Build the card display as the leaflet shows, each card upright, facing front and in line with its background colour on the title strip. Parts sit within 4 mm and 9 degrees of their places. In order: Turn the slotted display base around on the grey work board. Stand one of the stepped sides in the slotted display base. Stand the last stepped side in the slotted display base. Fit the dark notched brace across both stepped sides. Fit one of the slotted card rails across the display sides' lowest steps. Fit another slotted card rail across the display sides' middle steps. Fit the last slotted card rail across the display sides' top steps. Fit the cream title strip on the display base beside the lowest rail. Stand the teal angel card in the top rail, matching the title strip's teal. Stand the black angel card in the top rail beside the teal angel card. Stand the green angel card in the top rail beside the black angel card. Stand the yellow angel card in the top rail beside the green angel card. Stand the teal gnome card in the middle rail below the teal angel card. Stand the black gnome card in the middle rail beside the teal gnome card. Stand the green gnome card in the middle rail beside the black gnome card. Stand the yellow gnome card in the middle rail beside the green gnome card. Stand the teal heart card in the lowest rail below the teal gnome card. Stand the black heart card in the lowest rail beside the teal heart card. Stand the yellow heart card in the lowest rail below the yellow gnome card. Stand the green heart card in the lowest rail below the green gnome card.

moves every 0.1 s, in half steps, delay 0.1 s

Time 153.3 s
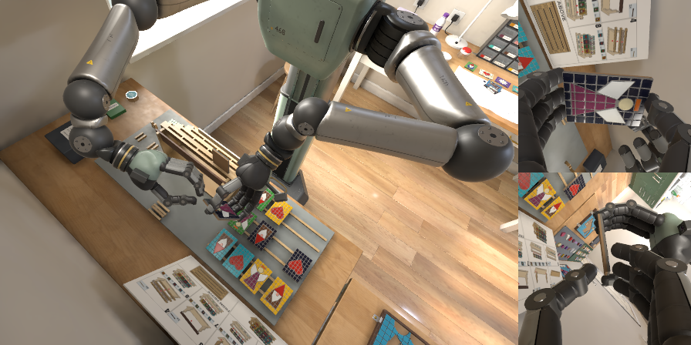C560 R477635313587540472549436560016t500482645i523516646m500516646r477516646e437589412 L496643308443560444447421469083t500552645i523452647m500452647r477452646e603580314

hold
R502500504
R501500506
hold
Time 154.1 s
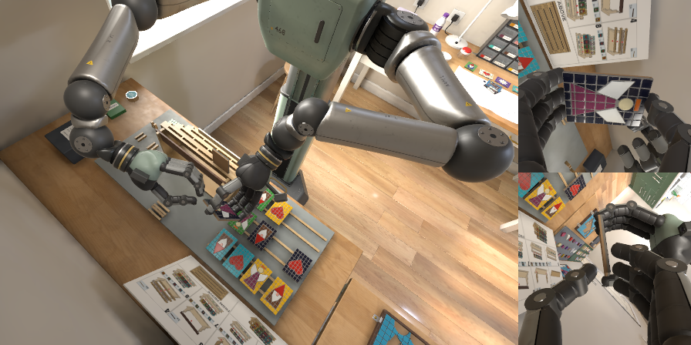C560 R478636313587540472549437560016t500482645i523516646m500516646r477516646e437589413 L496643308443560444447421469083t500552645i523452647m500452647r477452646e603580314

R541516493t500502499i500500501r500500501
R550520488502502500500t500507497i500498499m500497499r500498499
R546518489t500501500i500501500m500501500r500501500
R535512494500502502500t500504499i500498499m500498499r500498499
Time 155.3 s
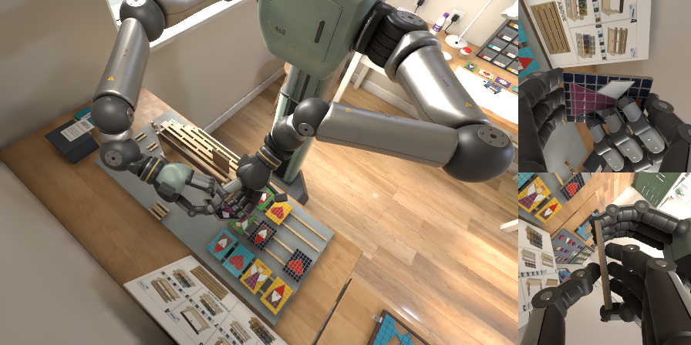C560 R490641309586541471550436558005t500487646i523509647m500509648r477509648e440594409 L496643307443560444447421469083t500552645i523451647m500451647r477451646e603580314

Rt500521489i500492495m500491495r500491495
Rt500529483i500488493m500486493r500486493 Li500499500m500499500r500499500
Ri500486493m500486493r500486493 Lt500501500i500499500
R499498506 L502496504t500503500i500497500m500497500r500497500
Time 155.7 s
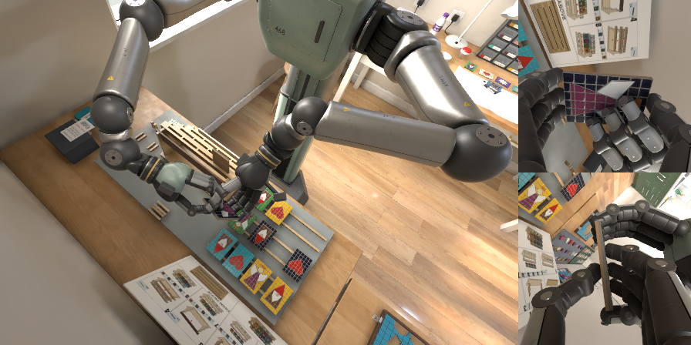C560 R490642309586541471550436558001t500490644i523508646m500508647r477509646e440594410 L495644308443560444447421469087t500554645i523450647m500449647r477449646e603580314

R495500507t500526485m500485493 L507494509t500506500i500494500m500494500r500494500
R486502513498500502500 L513494514502500498500t500504500i500495500
R471504529493498507500 L516506520507498495500t500502500i500497500m500497500r500497500
R455504545488498513500 L519522526513496489500t500499500
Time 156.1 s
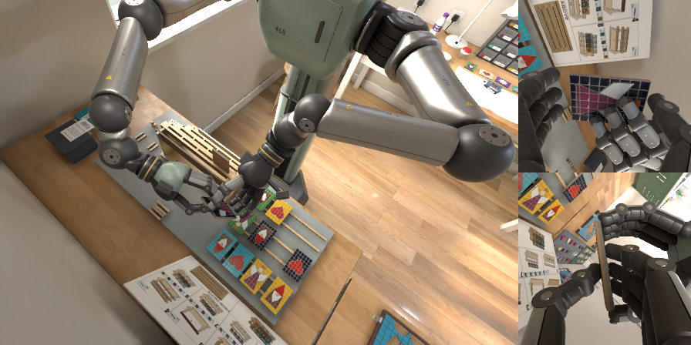C560 R488643311586542471551438559001t500490644i523508646m500508647r477508646e439594411 L498643309443561445446422468096t500558645i523445647m500444647r477444646e603579314

R445502560482498518500 L517548528520492484500
R441500572475496521500e440480580 L513572524525490479500
R447498578475494523500 L514582522527490477500
R454498581475494525500 L516584520529490477500
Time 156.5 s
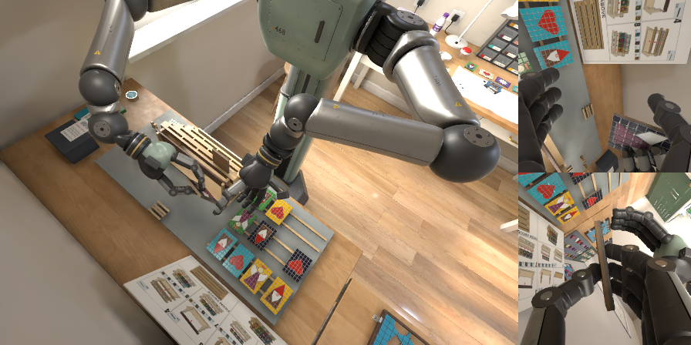C560 R475644324580550465558455568001t500490644i523508646m500508647r477509646e428592425 L501656314455576453439435454096t500558645i523444647m500444647r477444646e598580314

R466500583475494527500 L516584520529488477500e464524500
R476498584473494527500e465486597 L516584518529488477500e462526502
R484498585473494525500e473496598 L516584518529490479500e464532502
R492502590475496525500 L516588520531490477500e468540502
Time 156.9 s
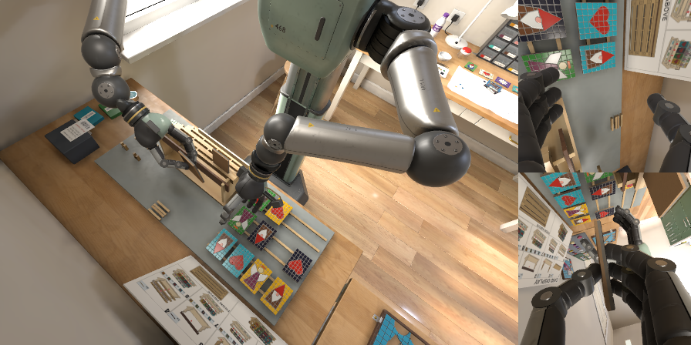C560 R468644342570558457562482577001t500490644i523508646m500508647r477509646e417587447 L505676318473591468435458436096t500558645i523444647m500444647r477444646e590586314

R502494589473496525500 L512580517529490479500e465540506
R510498590475494525500 L514584518529490479500e459540509
R518506591477494526500 L518584518529490479500
R525512583477494524500 L514572516524492481500
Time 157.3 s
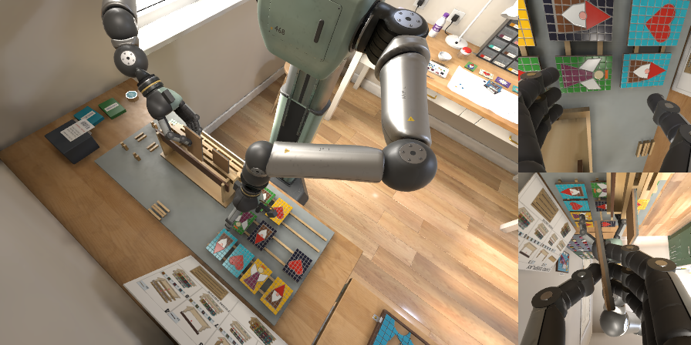C560 R468644361559561448560510579001t500490644i523508646m500508647r477509646e414585471 L508695323490599488436485425096t500558645i523444647m500444647r477444646e582595315

R526534569482496518500 L511556511518494486500
R520552551486498513500 L507536507511496491500
R517566530491498509500 L506518503507498495500
R511568513495498506500
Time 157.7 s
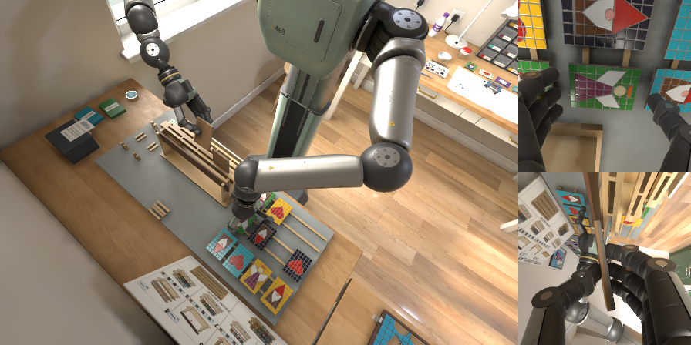C560 R472654374552561441556528578001t500490644i523508646m500508647r477509646e415589487 L510706325500600500438500421096t500558645i523444647m500444647r477444646e576602317

R506550503
R504526498
R504510500
hold
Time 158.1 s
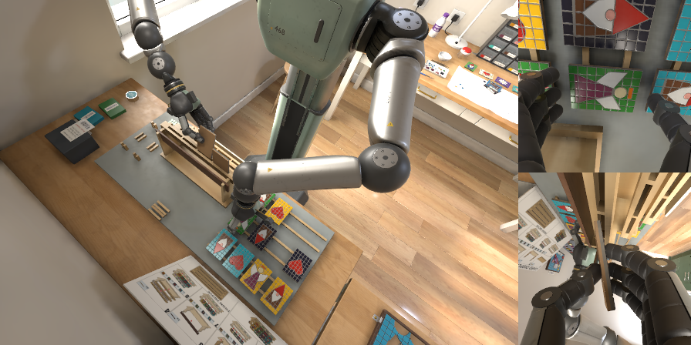C560 R473663375552561441555530578001t500490644i523508646m500508647r477509646e416593487 L510706325501600501438501421096t500558645i523444647m500444647r477444646e575602318

hold
L502498502
hold
hold
R504498498 L504500500
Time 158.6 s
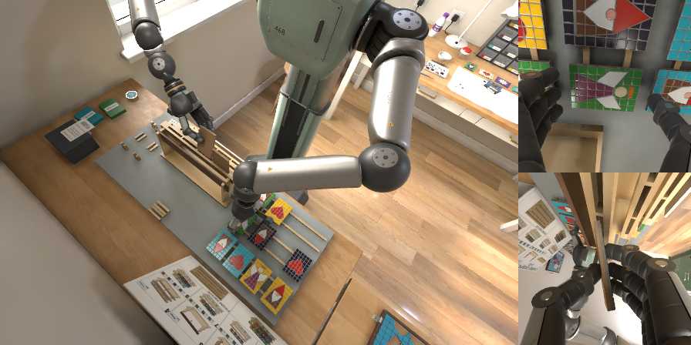C560 R473663375552561441555530578001t500490644i523508646m500508647r477509646e416593487 L510706325501600501438501421096t500558645i523444647m500444647r477444646e575602318

R504496498
L504498498
R502498500
L502498500
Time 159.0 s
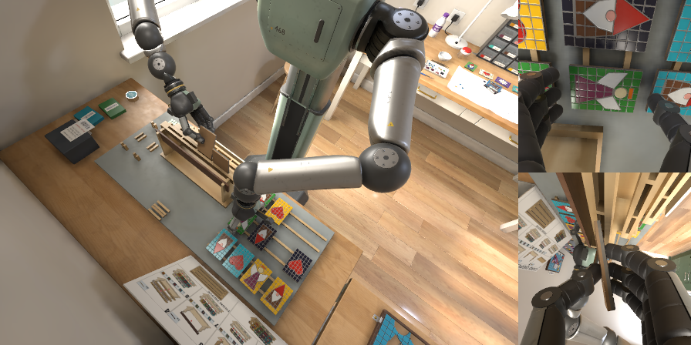C560 R473663374552562441555530578001t500490644i523508646m500508647r477509646e416593486 L510706325501600501438501421096t500558645i523444647m500444647r477444646e575602318

hold
R504500500 L502502502
R504502496502498500500 L504508502
R504506496504498498500 L504518500
R504508498 L504526500502498502500
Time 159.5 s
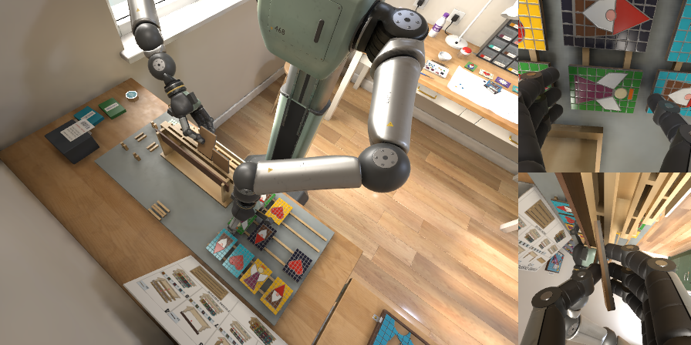C560 R473664374552562441554529579001t500490644i523508646m500508647r477509646e415593485 L510707325501600501438501421096t500558645i523444647m500444647r477444646e575602318

R504506502 L502524500
R503502510 L502516500
R501500508506498501500 L502510502t500497500i500503500m500503500r500504500
R500500496520496498500t500525486r500485493 L502506502t500496500i500505500m500505500r500506500
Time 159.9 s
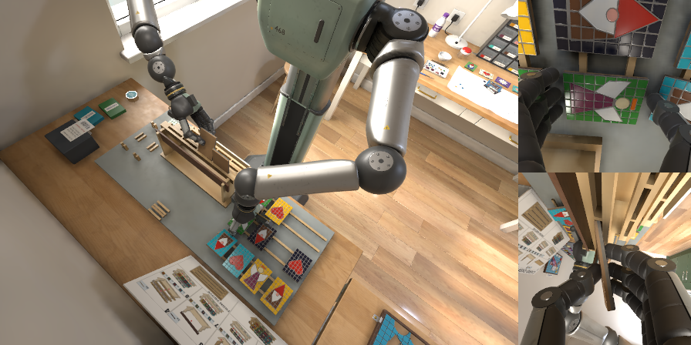C560 R474665374553562442554528579001t500490644i523508646m500508647r477509646e415594485 L510712325500600502439501421095t500557645i523444647m500444647r477444646e575605318

R502502486527498497500 Lt500496500m500505500
R502504484524500499500 Lt500497500i500505500m500505500r500506500
R503502490516502500500 L502500500i500505500m500505500r500501500
R502498496508500501500 Lt500503500i500505500m500501500
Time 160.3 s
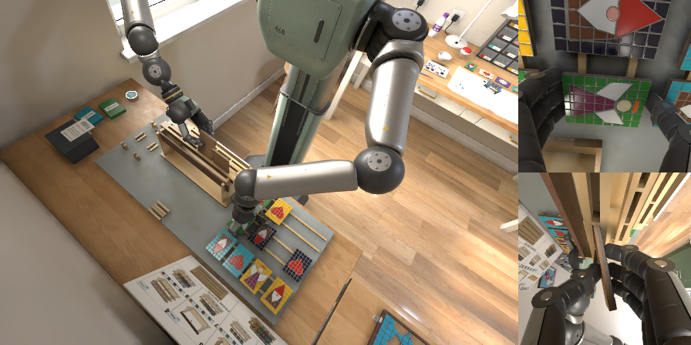C560 R473666373555570454553514583001t500490644i523508646m500508647r477509647e414592476 L510713325500600501439501421087t500553645i523449647m500449647r477449646e575606318

Lt500491500i500505500m500505500r500506500
R502498502500500500500 Lt500478499i500510500m500511500r500513500
Lt500467497i500514500m500516500r500517500
Li500515500
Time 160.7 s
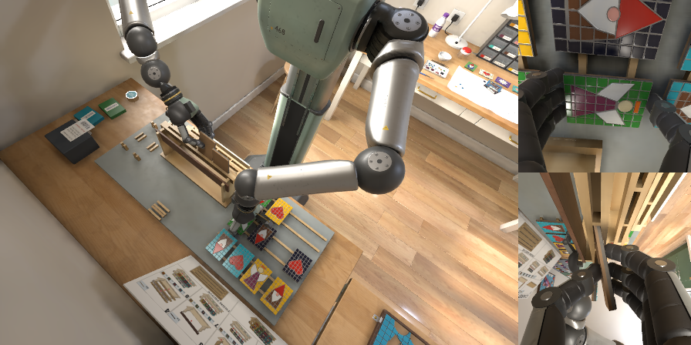C560 R473666372555571456553511584001t500490644i523508646m500508647r477509647e414592474 L510713325500600501439501421084t500553645i523451646m500451646r477451646e575606318

Lt500467496i500518499m500518499r500519499
hold
Li500517499
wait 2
R498504496509504493500t500513494i500493497m500492497r500492497 L502488500498502500500
R495508489516508486500t500499500i500499500m500499500r500499500e499498470 L502472500498502502500
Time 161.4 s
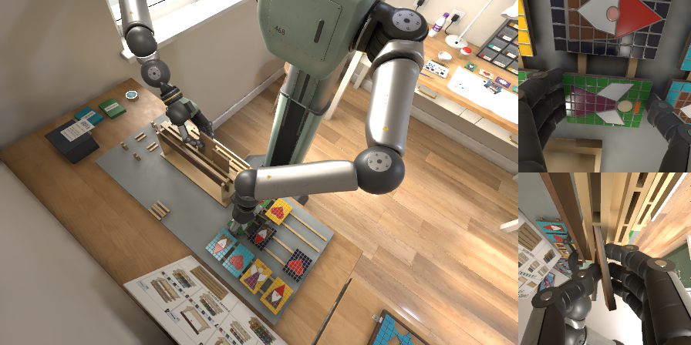C560 R473666372555571456554511584001t500490644i523508646m500508647r477509647e414592474 L510713325500600501439501421083t500552645i523452646m500452646r477451646e575606318

R495506491511510489500i500501500m500501500r500501500 L496450496493502507500
R498500496502510498500 L495434489487504511500
R502500502498510502500t500500499i500501500m500501500r500502500 L492422485478508516500
R500498502496510504500t500501500i500499500m500499500r500500499 L488414483474510519500
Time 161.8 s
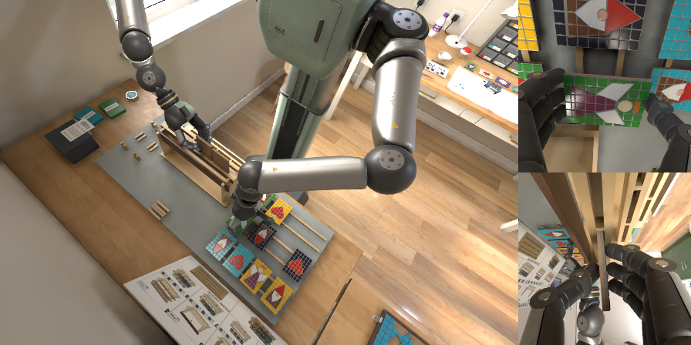C560 R472667370557571457559501580005t500487645i523509647m500510647r477510647e414591471 L509703323495600496437494422083t500552645i523452646m500452646r477451646e579601317

R500496502494510503500t500498500i500503500m500503500r500503500 L486412480471510521500
R500494504491510505500t500494500i500507499m500508499r500506500 L484414480471510521500
R495488507t500493500i500508499 L484414478471510523500e533460494
R491478511t500496500i500505500m500505500 L484412478471510523500e533462496
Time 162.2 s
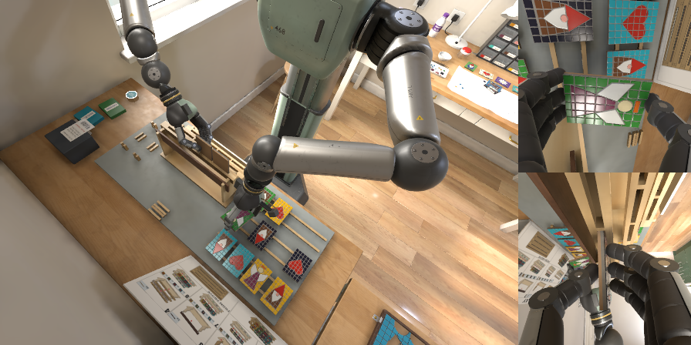C560 R471667371551570450565506576009t500485645i523512647m500512647r477513647e414592476 L505685319479595476434468431083t500552645i523452646m500452646r477451646e587592314

R491462511500500498500m500501500 L486412478471510521500e530468497
R493450507502500496500 L484414480471510523500e530468497
R509442491507500493500 L486416480471510523500e534476498
R528438469510502487500 L486416478471508521500e532484502
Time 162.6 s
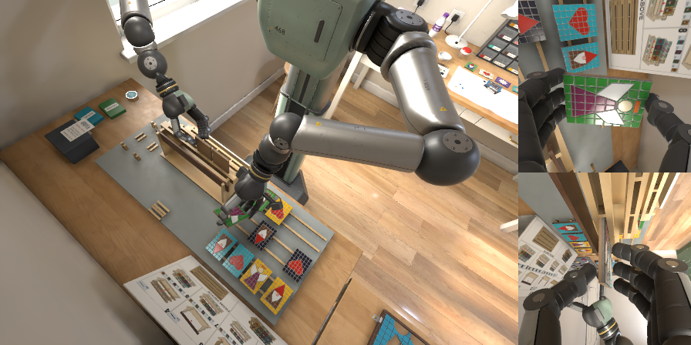C560 R469660372551569450566506575018t500481645i523517646m500517646r477517647e414589480 L501666314461583459437444446083t500552645i523452646m500452646r477451646e594584314

R545446445512502479500 L486420478473508521500e534488502
R553456428517500474500 L488428479476508519500e536490502
R552466415519500472500 L492446483482506514500e530490505
R545470407520502470500 L495462491487504511500
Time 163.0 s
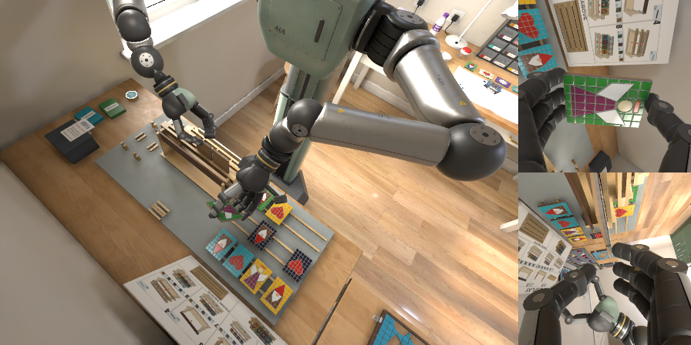C560 R477648362561566456566489574018t500481645i523517646m500517646r477517647e414586466 L497648308447566447445425463083t500552645i523452646m500452646r477451646e602580314

R531474403520502470500 L500480498
R517474401520502470500 L500492502498502502500
R502474400520502470500
R489476400517502472500
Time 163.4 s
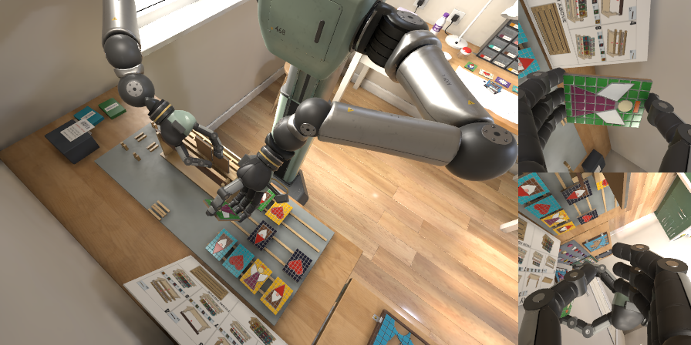C560 R484642340575556465561462570018t500481645i523517646m500517646r477517647e419589442 L496643307443560444447421469083t500552645i523452646m500452646r477451646e605579314

R479476403517502474500
R474480412515502476500
R475484437510502483500
R480490461507502489500
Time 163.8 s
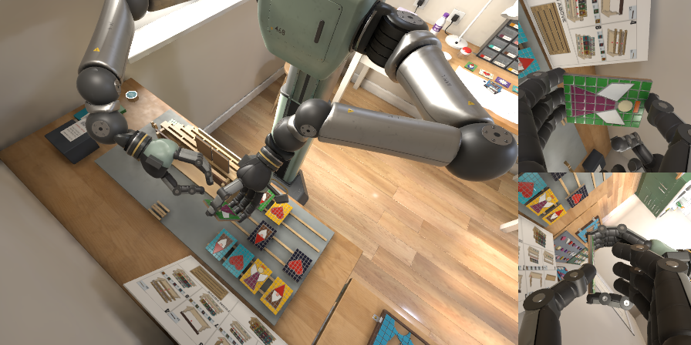C560 R481637319585544472551441563018t500481645i523517646m500517646r477517647e431589420 L496643307443560445447421469083t500552645i523452646m500452646r477451646e605579314

R488492484 L501496506
R496496500
hold
hold
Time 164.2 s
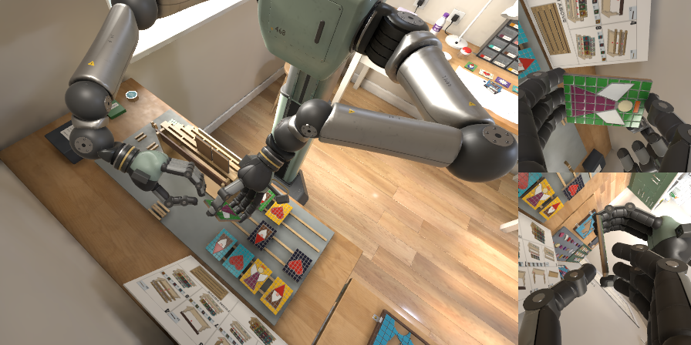C560 R478635313587540473548437561018t500481645i523517646m500517646r477517647e437588413 L497643307442560445447421469083t500552645i523452646m500452646r477451646e605579314

hold
hold
L500498504
R499500506
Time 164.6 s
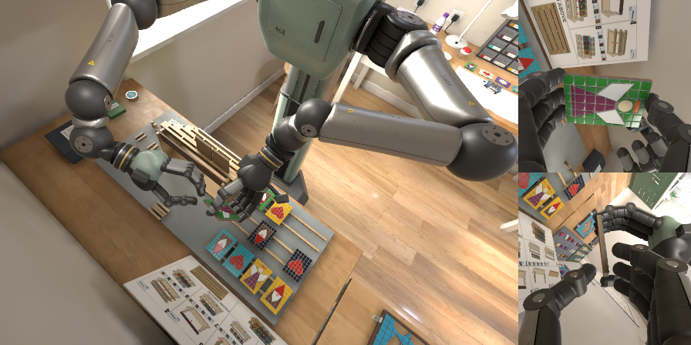C560 R478635313587540472548437561018t500481645i523517646m500517646r477517647e437588413 L497643307442560445447421469083t500552645i523452646m500452646r477451646e605579314

hold
hold
hold
hold
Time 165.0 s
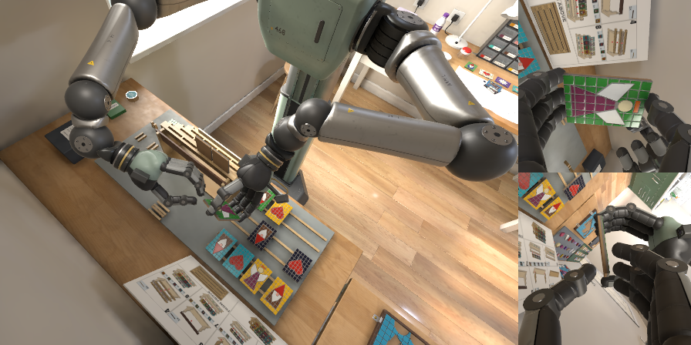C560 R478636313587540472548437561018t500481645i523517646m500517646r477517647e437588413 L496643307442560445447421469083t500552645i523452646m500452646r477451646e605579314

R512502499
R525508497t500501500i500499500m500499500r500498500
R541514491t500502500
R550520488500502500500t500508497i500496499m500496499r500495498
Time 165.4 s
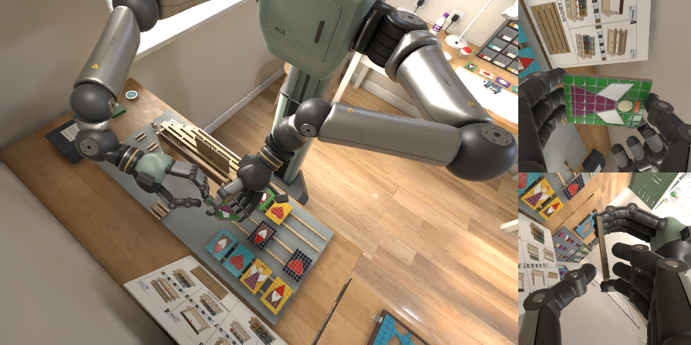C560 R481637312587540472548437561017t500482645i523517646m500516646r477516647e437589412 L496643307442560445447421469083t500552645i523452646m500452646r477451646e605579314

R546518489t500502500i500498500m500498500r500499500
R533512494t500505498i500497499m500497499r500497499
R518506498t500498502i500500501m500500501r500501501
R508502501t500502501i500497500m500497500r500497500
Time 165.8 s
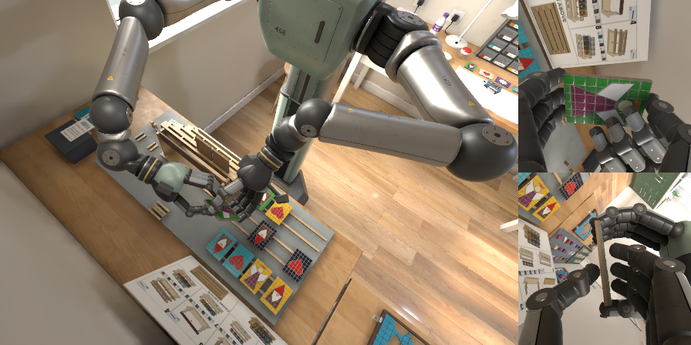C560 R490641309587540472549437560010t500486644i523514646m500514646r477513646e440593410 L497643307442560445447421469083t500552645i523452646m500452646r477451646e605579314

Ri500496501m500497501r500496501
Rt500504500i500495500m500495500
Rt500504500i500495500m500495500r500495500
Rt500499500i500494500m500495500r500494500 L500498504t500475498i500513500m500513500r500514500
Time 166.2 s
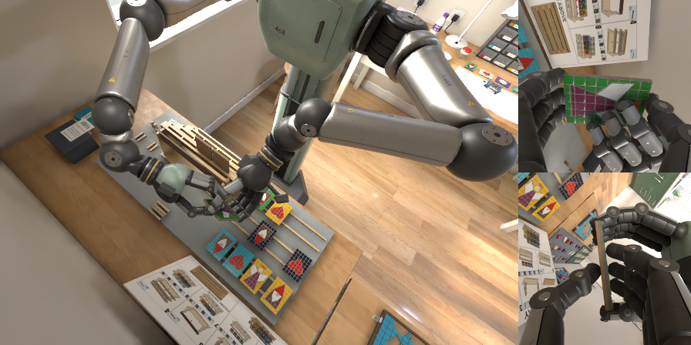C560 R490641309587540472549437560006t500487645i523510647m500510647r477510647e440594409 L496643307442560445447421469083t500552645i523452646m500452646r477451646e605579314

R499498506t500501500i500499500m500499500r500498500 L497498506t500491500i500504500m500505500r500505500
R499498508t500512495i500495497m500495497r500494497 Lt500501500i500499500m500499500r500499500
Rt500523488i500491495m500490495r500490494
Rt500528483i500487493m500487493r500486492 L499496506t500501500i500499500m500499500r500499500
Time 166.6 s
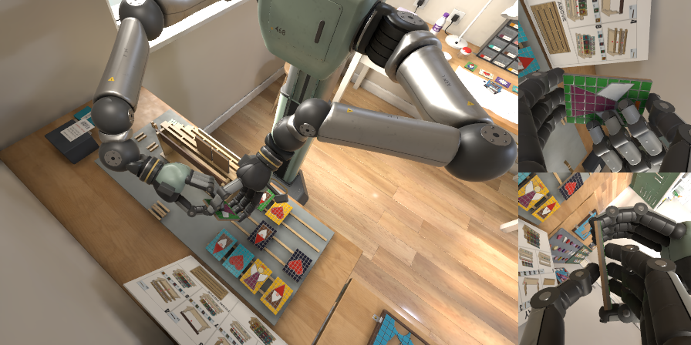C560 R490641309587540472549437560003t500488645i523508646m500508646r477508647e440594410 L496643307442560445447421469086t500554645i523450646m500450646r477450646e604579314

Rt500526485m500487494
R500498504i500486494r500486494 Lt500502500i500497500m500497500r500497500
R493500507 L505494507t500506500i500494500m500493500r500494500
R484504514498500502500 L511490511502498502500t500505500i500495500m500495500
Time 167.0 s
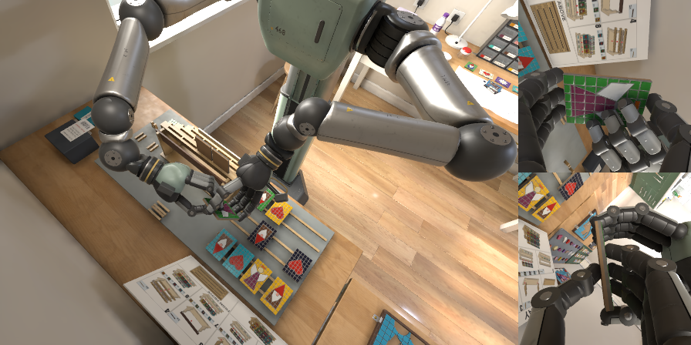C560 R490641309587540472549437560001t500489644i523508646m500508646r477508646e440594410 L496643307442560445447421469089t500555645i523448647m500448647r477448646e604579314

R467506528493500505500 L513492512506492503500t500502500i500497500r500497500
R451504545489498511500 L513498508512486503500
R434502563482496518500 L506512499519482506500t500499500
R429500576477496524500 L501524490523478507500t500499500
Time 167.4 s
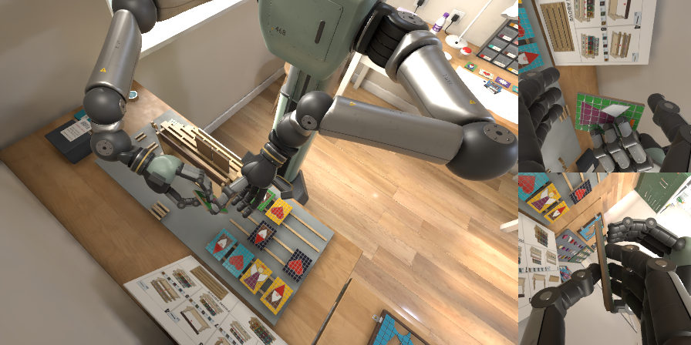C560 R481643316585544470552444564001t500489644i523508646m500508646r477508646e435593416 L499642308445562445452422460096t500558645i523445647m500444647r477444646e604578314

R432500587475496525500e441472596 L502530484523474507500
R439500592475496525500e444468600 L502528482523472509500
R447498595475496525500e454474603 L504530482523472509500
R455498597475496527500 L504530482523472509500
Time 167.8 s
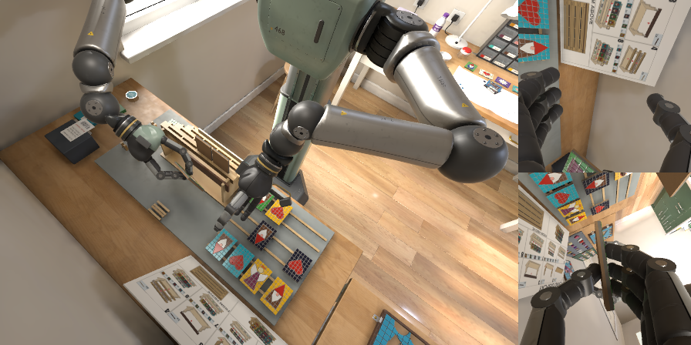C560 R466644334576553462559468574001t500489644i523508646m500508646r477508646e421587437 L499650304452569447467429438095t500557645i523445647m500444647r477444646e602581314

R464498601475494527500 L504530482523472509500
R474498604475494527500 L506530483523470509500
R484498605475496525500 L506528485521470508500
R492500608473496525500 L508528485521470508500
